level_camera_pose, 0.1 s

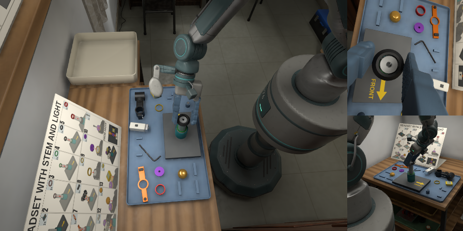R 33 648 338, -12 83 -54, -99 -11 6, 47. Camera 801, 3 88 48, 100 -3 0
R508662335488583446401489506047

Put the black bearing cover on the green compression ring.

R508663334488583446401489506035
